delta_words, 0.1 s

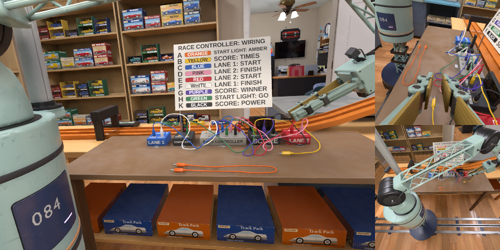R 340 157 682, -84 53 11, 14 0 99, 20. Base. Camera 303, -2 25 97, 100 7 0

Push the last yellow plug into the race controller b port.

R right 1 down 50 near 1 tipleft 2 B500500500
